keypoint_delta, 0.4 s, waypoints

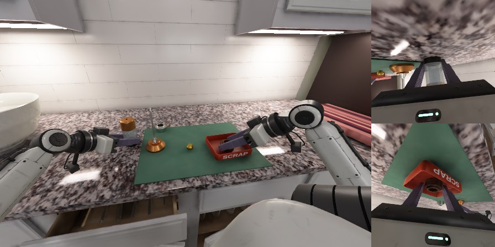R 163 321 421, -52 71 47, -67 0 -74, 62. L -229 331 462, 40 50 77, -89 0 45, 52. Base. Head -46 29. Camera 351, 0 48 88, 100 0 0

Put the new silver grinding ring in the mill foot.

R500465496499501501500501500 L500502500510500495489500505 B500500500
